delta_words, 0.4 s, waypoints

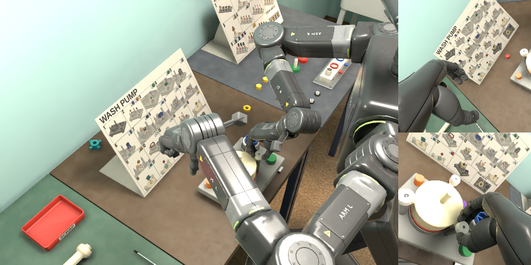R 189 980 843, 0 100 -1, -79 1 62, 17, tips 12 30 124, 24 61 125, 7 64 126, -10 40 62, -21 39 56. L -29 785 658, -1 100 0, 50 0 -86, 62, tips 15 -8 124, 24 -85 125, 7 -85 125, -10 -41 66, -22 -39 60. Base. Camera 1927, 0 72 69, 100 -1 0

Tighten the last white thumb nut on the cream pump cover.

R right 1 cw 4 close 15t506510498i499495499m499490496r500501496l500501497 L right 0 cw 1 open 1t500500500i500500500m500500500r500500499l500500499 B500500500
